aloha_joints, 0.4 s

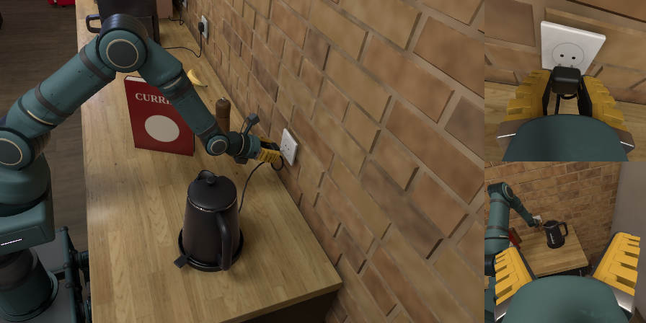R joints -14 -15 -13 132 71 66 65, 361 -79 479, 21 98 -7, 98 -21 -1, 87. L joints 65 25 -13 107 13 -38 -4, 186 820 159, 7 92 -39, 100 -6 4, 33. Torso joints 187. Camera 870 361 835, -66 35 -67, 41 91 7
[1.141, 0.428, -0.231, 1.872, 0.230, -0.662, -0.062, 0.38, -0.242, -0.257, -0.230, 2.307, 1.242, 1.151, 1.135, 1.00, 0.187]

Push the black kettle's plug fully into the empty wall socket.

[1.130, 0.441, -0.245, 1.865, 0.234, -0.690, -0.096, 0.04, -0.241, -0.257, -0.230, 2.307, 1.242, 1.152, 1.134, 1.00, 0.187]
